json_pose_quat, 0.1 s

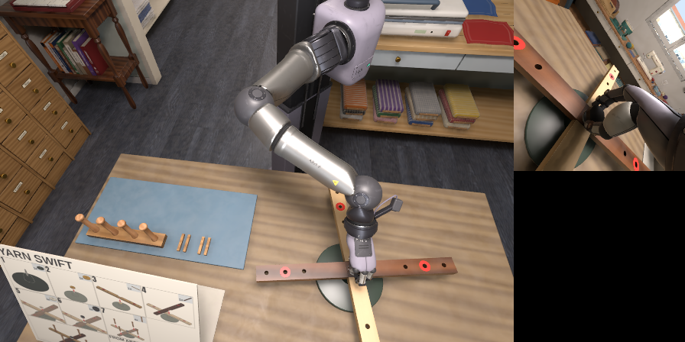R 501 -441 96, -1 2 -100, 78 -62 -2, 26, tips 12 21 104, 21 59 105, 5 61 105, -9 35 48. Base. Camera 507 -710 756, -46 33 -83, 63 77 -5
{"arm": {"position": [0.501, -0.441, 0.096], "rotation": [0.012, -0.901, -0.434, -0.001], "gripper": 0.026, "thumb": [0.012, 0.021, 0.104], "index": [0.021, 0.059, 0.105], "middle": [0.005, 0.061, 0.105], "ring": [-0.009, 0.035, 0.048]}, "base": [0.000, 0.000, 0.000]}

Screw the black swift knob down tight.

{"arm": {"position": [0.500, -0.442, 0.096], "rotation": [0.004, -0.995, -0.104, 0.000], "gripper": 0.010, "thumb": [0.014, 0.040, 0.098], "index": [0.018, 0.046, 0.102], "middle": [0.005, 0.048, 0.101], "ring": [-0.009, 0.036, 0.047]}, "base": [0.000, 0.000, 0.001]}
